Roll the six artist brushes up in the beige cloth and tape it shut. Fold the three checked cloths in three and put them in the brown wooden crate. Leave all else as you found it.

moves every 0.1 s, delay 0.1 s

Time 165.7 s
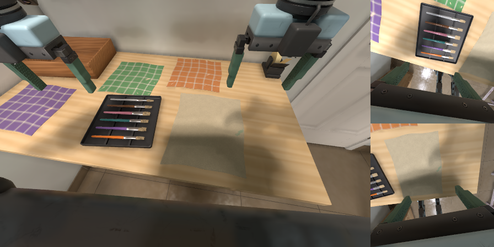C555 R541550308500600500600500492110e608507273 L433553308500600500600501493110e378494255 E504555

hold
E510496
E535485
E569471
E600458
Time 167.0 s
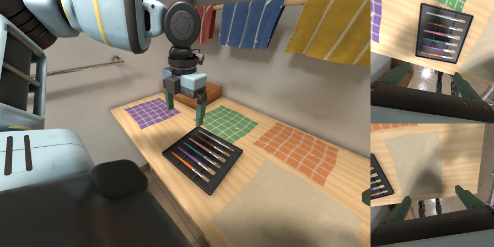C538 R581556260500600500570500429110e609513190 L499559331500600501571501430110e423500327 E545538

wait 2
E499500
E487499
E462498
E428497
E396496
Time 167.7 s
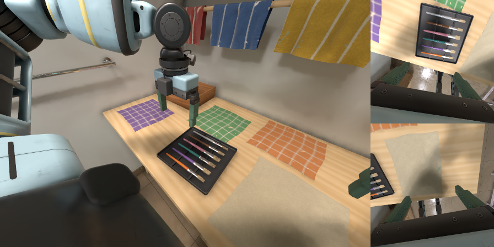C538 R576556270500600500579500438110e613514204 L486559330500600501579501439110e411500316 E538538

E370494
E354494
E350493
E357494
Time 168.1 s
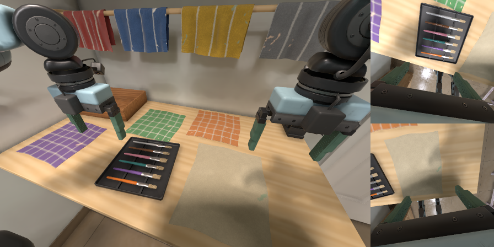C536 R540557305500600500600500493110e608514270 L432559305500600500600501494110e377500251 E504536

E376494
E404496
E440497
hold
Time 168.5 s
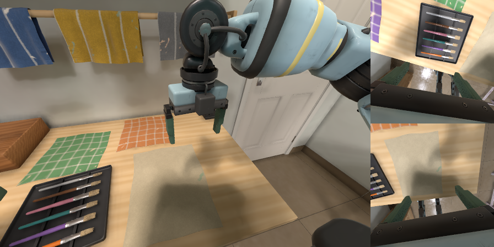C535 R502557314500600500593500538110e578515314 L405560266499600500592501539110e380501193 E477535

hold
hold
hold
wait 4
L498500499
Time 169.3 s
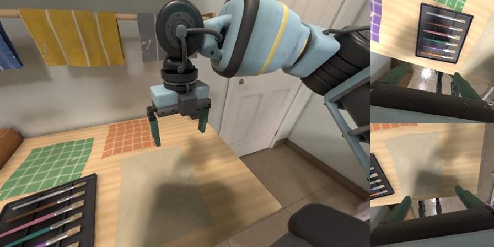C535 R499557314500600500591500541110e574515317 L404560262499600500591501542110e382501189 E475535

L495499497
L492499495501499500500e500501492
L489499493501499501500e500500489
L487499491501499501500e499502487
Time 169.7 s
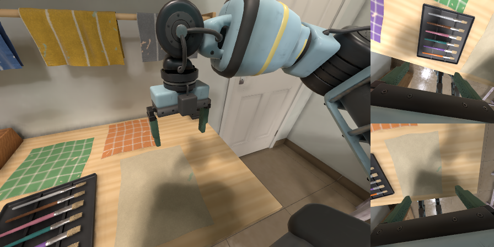C535 R499557314500600500591500541110e574515317 L401559260499600501590501543110e381501186 E475535

L485499490e498503485
L483500488501499500500e498505482
L481500486502499500500e499506480
L481501484e498508478
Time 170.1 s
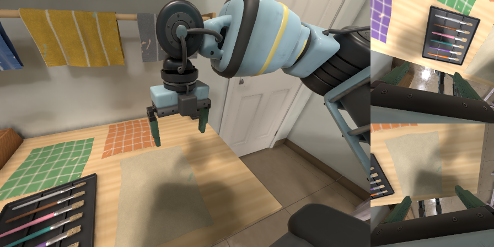C535 R499557314500600500591500541110e574515317 L393559255499600503590500544110e381503178 E475535

L481502484502500500500e498509478
L481504483502500499500e498512477
L482506482502501499500e498514477
L483508482502501499500e497517477
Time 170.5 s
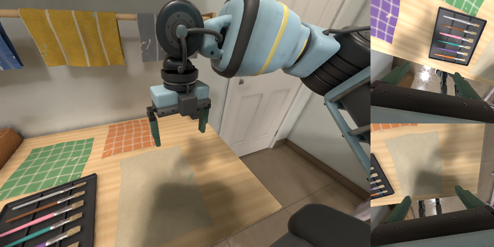C535 R499557314500600500591500541110e574515317 L386561248500600506590497544110e380509168 E475535

L485510482502502498500e497519478
L487512483502503497500e497521479
L490514485502505496500e496524481
L493517487502506496500e495526484
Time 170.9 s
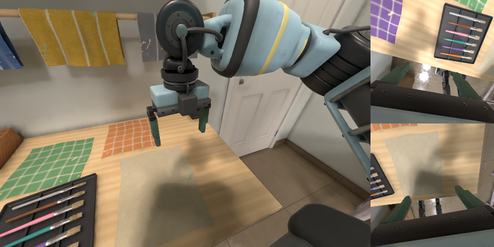C535 R499557314500600500591500541110e574515317 L380566241505599510592491539110e378518159 E475535

L496519490503507496500e496526487
L499520493503508496500e495529490
L502521497503510496500e494531495
L505521500503512496500e494530499
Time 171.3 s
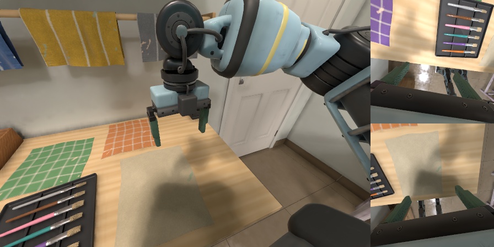C535 R499557314500600500591500541110e574515317 L379575238513598513595484526110e376531154 E475535

L509521504503513496500e493531503
L512520507503515497500e492531508
L514519510503516497500e492527512
L516518513503517498500
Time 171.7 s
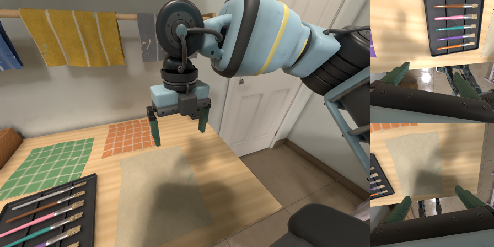C535 R499557314500600500591500541110e574515317 L384584241521597514597478504110e373544157 E475535

Re500501500 L519515515503518499500e493523518
L520514516503519500500e492519522
L521511518503520501500e493518526
L521510518503520501500e494515527
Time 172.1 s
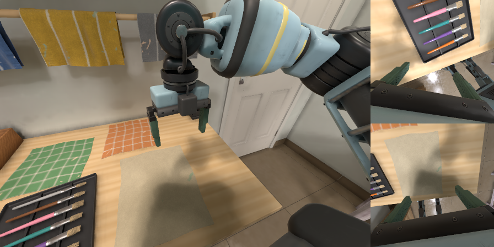C535 R499557314500600500591500541110e574515317 L393589248525596511595478476110e369553166 E475535

L521508517503519502500e495509526
L520505516502519503500e495504526
L519504515502519504500e496502527
L517503514502519505500e497499526
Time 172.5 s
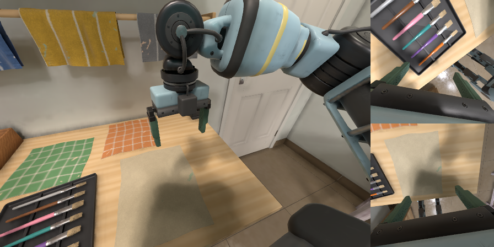C535 R499557314500600500591500541110e574515317 L401592255523597508584484449110e367555178 E475535

L516502512501518506500e498497527
L514501511501517506500e499495526
L513500510501516506500e499493522
L511499509500515506500e499491520
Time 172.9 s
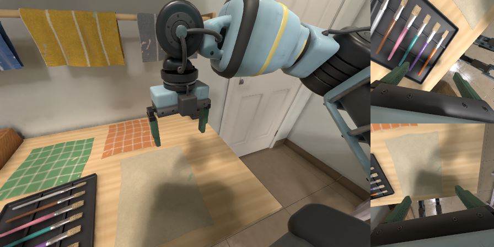C535 R499557314500600500591500541110e574515317 L407593260516599504569491428110e367554189 E475535

L509499508500513506500e500490519
L507499507500512506500e501490518
L506499505500511506500e501492515
L505499504500509505500e501493512
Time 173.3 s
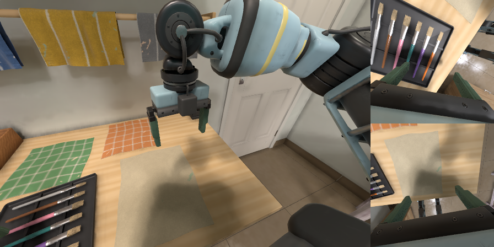C535 R499557314500600500591500541110e574515317 L411592262507600501555497417110e367549196 E475535

L504499503500508504500e502491511
L502499503499506504500e501492509
L502499503500505503500
L501500502500503502500
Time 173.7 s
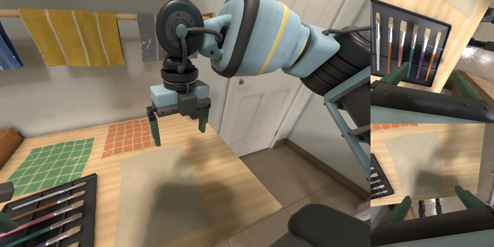C535 R499557314500600500591500541110e574515317 L412592264501600500547500412110e368546200 E475535

L501500501500502501500
L500500500
hold
hold
hold
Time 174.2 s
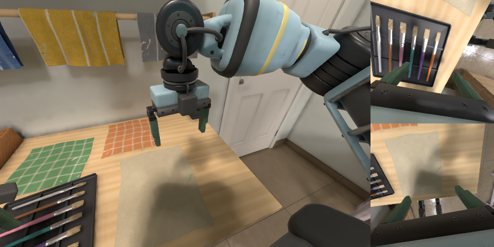C535 R499557314500600500591500541110e574515317 L412592264500600500545500411110e368546201 E475535

hold
R499500499499500501500
R497501497498501502500
R495501494497501503500
R493501491495502504500e502500500
R491500488492503506500e503500500
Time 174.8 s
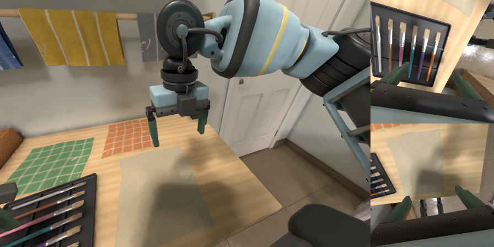C535 R497557312497600496591504540110e575515317 L412592264500600500545500411110e368546201 E475535

R489499486491504507500e504501500
R487499483489504508500e504504501
R485497481487505510500e505505501
R483494479485507511500e506507502
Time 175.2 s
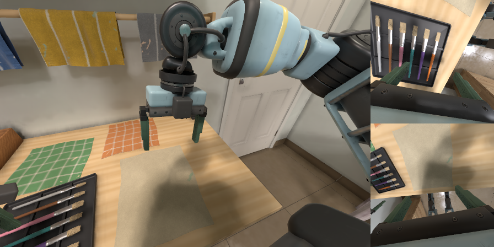C535 R492557306485597482592520533110e576517317 L412592264500600500545500411110e368547201 E475535

R482492477483508511500e506507502
R480488476481509512500e506505501
R479484477480511512500e506506501
R478479479478513512500e507508502
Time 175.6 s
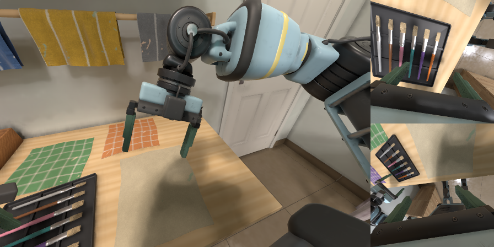C535 R484553296466586462590542513110e579519318 L412592264500600500545500411110e368547201 E475535

R478474481475513512500e507509502
R478469484473515512500e508510502
R478466489471517511500e509509501
R479462495470517511500e509509501
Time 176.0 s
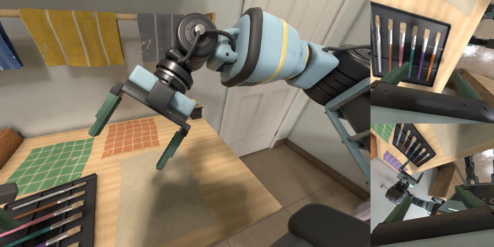C535 R474541288442560444580555475110e582523318 L412592264500600500545500411110e368547201 E475535

R480460502468518510500e509510501
R482458510466520509500e509511501
R484459520464521508500e510509500
R487461528463521507500
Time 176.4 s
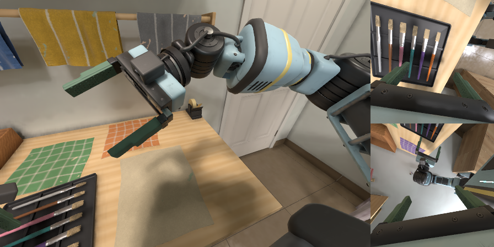C535 R466523291420522444559541431110e586526319 L412592264500600500545500411110e368546201 E475535

R490466536462522505500
R493472544461522504500
R497479551460523503500e511510499
R502489556460523502500e511508498
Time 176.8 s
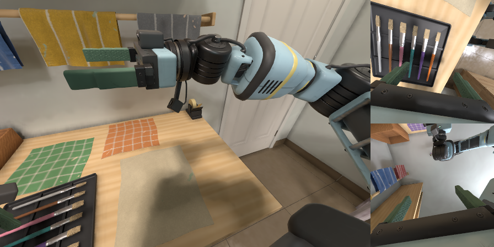C535 R462510307405490471530495405110e590531319 L412592264500600500545500411110e368547201 E475535

R507498557460523501500
R511508558460523499500
R515518556461523498500e512507497
R519527552462523497500e511511498
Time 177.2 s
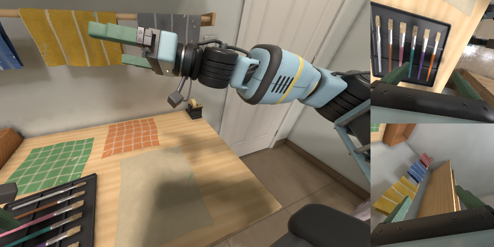C535 R465510332402485513498440420110e595534317 L412592264500600500545500411110e368547201 E475535

R523536547462522496500e511509497
R527542540463522495500e511507496 Le501498501
R530549532463522493500e512506496
R534551523465521492500e510506496
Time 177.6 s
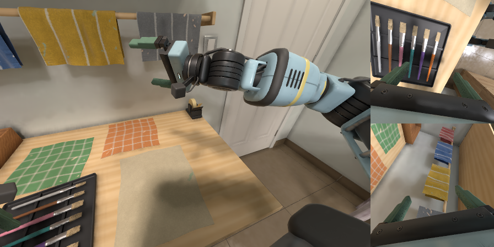C535 R476526351412509547475408469110e600537316 L412591264500600500545500411110e368546201 E475535

R536555515466520491500e510507496
R537553506468519490500e509506496
R538552499469518488500
R539550492471517488500 L500500500
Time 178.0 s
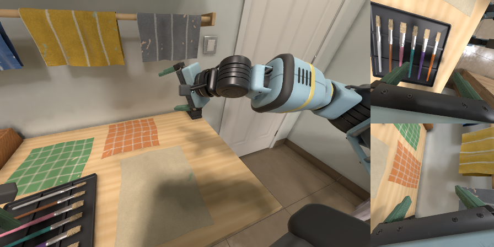C535 R492550356432546556461411526110e604540314 L412592264500600500545500411110e368546201 E475535

R539545485473516488500
R539542481474514487500
R538536478476513486500e506504498
R537531475478512486500e504506498
